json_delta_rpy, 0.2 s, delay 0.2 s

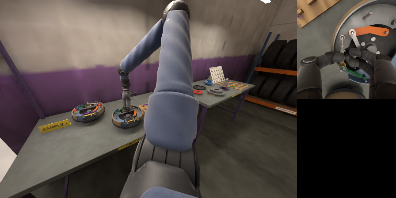R 439 -795 95, 1 -1 -100, -23 97 -1, 10, tips 0 -16 154, 15 16 160, -15 16 160. Base. Head -76 27. Camera 73 -96 577, 22 -86 -45, -97 -24 0

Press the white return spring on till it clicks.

{"arm": {"position": {"x": -0.2, "y": 0.2, "z": 2.7}, "grip": 0.13, "thumb": {"thumb_x": 0.0, "thumb_y": -5.6, "thumb_z": 2.1}, "index": {"index_x": 0.0, "index_y": 3.7, "index_z": 0.1}, "middle": {"middle_x": 0.0, "middle_y": 3.8, "middle_z": 0.1}}}
